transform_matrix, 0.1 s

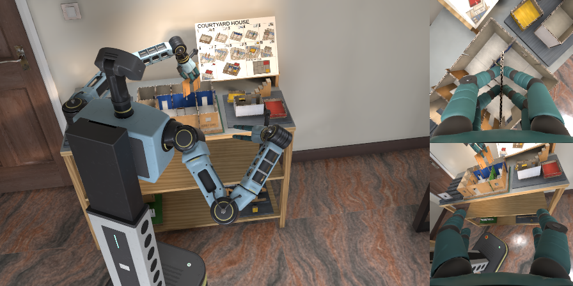R 282 -394 271, 57 62 -54, 55 -78 -32, 112, tips 19 -66 131, 19 66 131, -19 66 131, -19 -66 131. L 644 30 216, 33 -9 -94, -34 -94 -3, 0, tips 19 7 130, 19 -6 131, -19 -6 129, -19 7 130. Base. Camera -919 -783 1307, 69 31 -65, 38 -92 -4
right matrix: 0.613 0.545 0.571 0.282 0.114 -0.777 0.620 -0.394 0.781 -0.315 -0.538 0.271; gripper: 0.112; thumb: 0.019 -0.066 0.131; index: 0.019 0.066 0.131; middle: -0.019 0.066 0.131; ring: -0.019 -0.066 0.131
left matrix: 0.882 -0.336 0.329 0.644 -0.325 -0.941 -0.091 0.030 0.340 -0.027 -0.940 0.216; gripper: 0.000; thumb: 0.019 0.007 0.130; index: 0.019 -0.006 0.131; middle: -0.019 -0.006 0.129; ring: -0.019 0.007 0.130
base: 0.000 0.000 0.000

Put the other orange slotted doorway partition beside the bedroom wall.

right matrix: 0.614 0.545 0.570 0.283 0.112 -0.776 0.621 -0.394 0.781 -0.318 -0.538 0.271
left matrix: 0.882 -0.337 0.329 0.645 -0.326 -0.941 -0.089 0.030 0.339 -0.028 -0.940 0.215; thumb: 0.019 -0.017 0.115; index: 0.019 0.032 0.100; middle: -0.019 0.027 0.104; ring: -0.019 -0.028 0.103
base: 0.004 -0.017 0.028
